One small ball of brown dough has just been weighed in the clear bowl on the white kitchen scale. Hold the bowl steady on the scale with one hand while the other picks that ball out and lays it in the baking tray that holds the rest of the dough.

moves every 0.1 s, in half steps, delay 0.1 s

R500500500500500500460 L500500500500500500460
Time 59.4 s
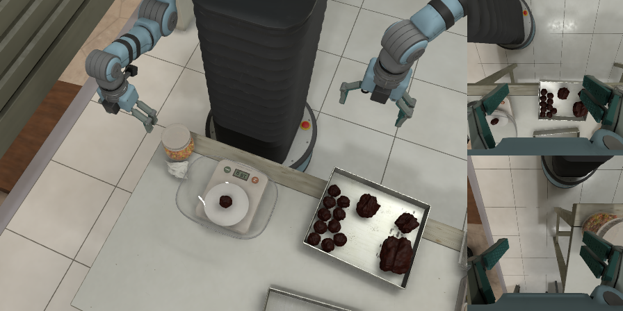C565 R425737389500600500592500461120e447698442 L575703372500600500592500462120e617615402

R502496494500500500460 L500502500499504502460
R505488486497500500460 L498504499496508505460
R510482477496498499460 L496508495494514511460
R514478468496498499460 L495512491492518514465
R519472459494498498465 L487518485486522515500
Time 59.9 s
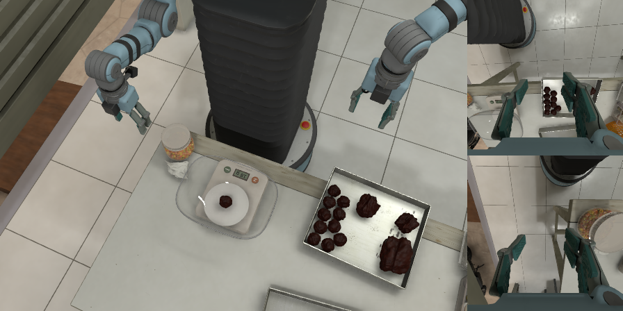C565 R427734384501600498593499462053e448695438 L574704371493600496588505453051e624627406

R522468451491496498500 L477520477483524515500
R522468449488496499500 L471520472483522515500e511610521
R522470451488494499500 L462518471482520514500e497650520
R525470454488494499500 L456516469479518514500
R530468448487492497500 L448518460476518515500
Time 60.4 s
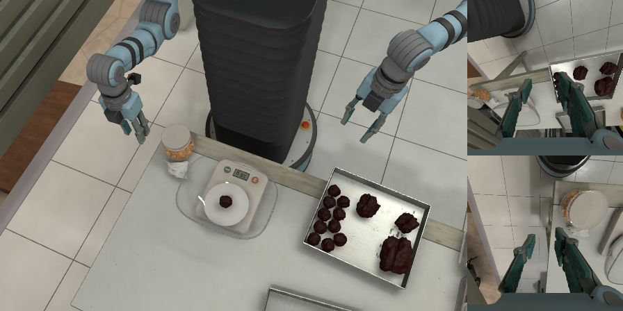C565 R433725371502599489594495467036e451689431 L566709364477596484576508435048e626657411

R534468443484492498500 L435518453475518516500
R538470438480490497500 L419514448475516516500
R539472436478488496500 L407512444473514515500
R539478439478488496500 L403508446475512513500
R541480440475490496500 L398506449476510512500
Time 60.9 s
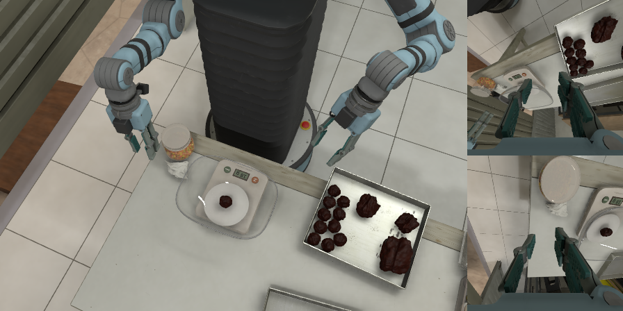C565 R443718355506596474597488477036e455682425 L545713350460586470564503423048e602691408

R539484446474490495500 L399504455480508510500
R537488452474490495500 L400502459483506509500
R533492457475492496500 L398502465485504506500
R531494463476492495500 L398506469488504503500
R526496470479494494500 L404508477490504500500
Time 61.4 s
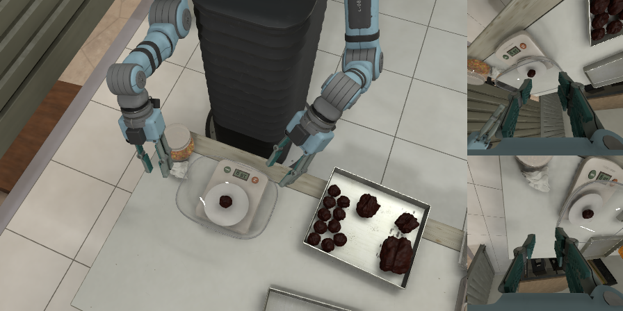C565 R453715342513589455597480489036e460682424 L518715339452579462558496419048e567703405

R522498474481496495500 L414510484491504495500
R519500479484496495500 L426512491492504494500
R515500484485498496500 L438512495494502495500
R513500487488498499500 L450510497495502494500
R510500490491498498500 L463510499495502494500
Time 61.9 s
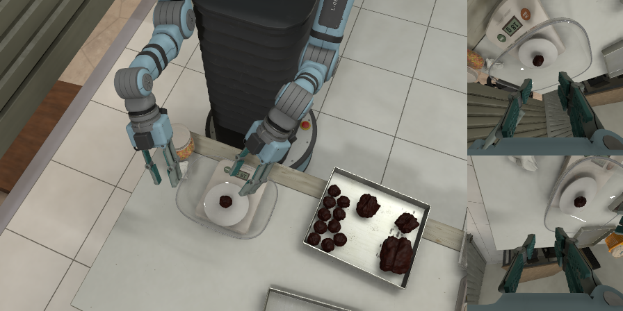C565 R458715337517581444597476495036e462684425 L499718336455580460554489417048e545702407

R505500494 L477506500
L493502500498500499500
R500500500498500499500
hold
hold
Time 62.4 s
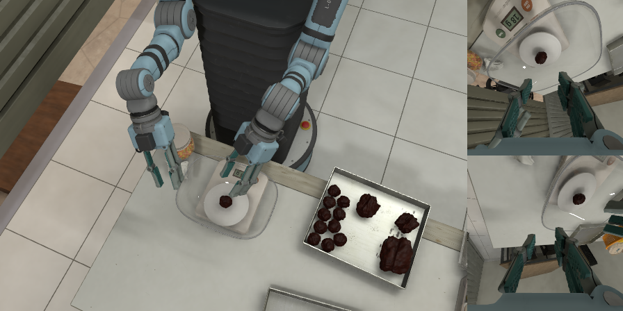C565 R458715336518580443597475496036e462684425 L496719336456580459554487417048e542701408

R504516498497500500500 L502504501
R508536493496500499500 L499508502
R510552490494502498500 L499512502
R511560489494502498500 L499514502
R513558487 L499512502
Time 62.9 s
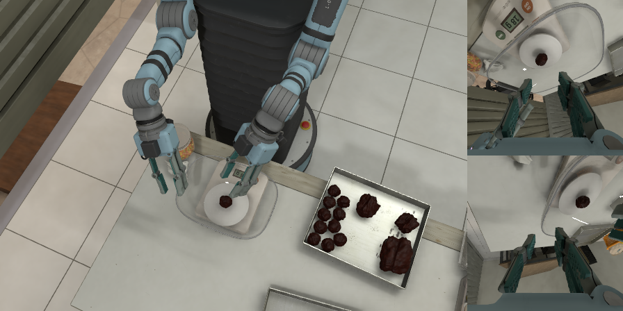C565 R460725334519578440596474496036e462686427 L495721336456580459554487417048e542702409

R511548489 L499510502
R510536490499500502500 L499508502
R508526493 L500506500
R504512498
hold
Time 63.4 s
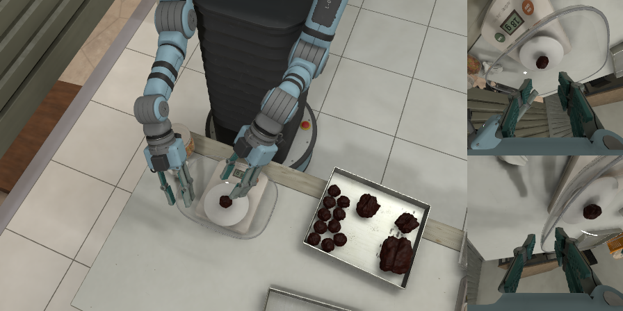C565 R463734331518577439596474496036e462684425 L495723336456580459554487417048e542703410

R500500500 L500500503
hold
hold
R500500500500500500472 L497516498
L495532496
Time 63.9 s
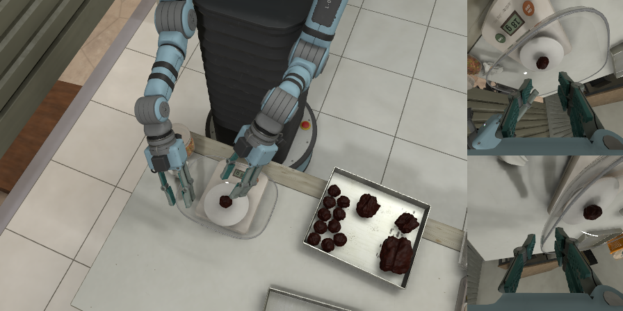C565 R463734331518577439596474496035e462684425 L495725336456580459554487417048e542703411

L492546494
L490554493
L490550493
L490542493
L490530493
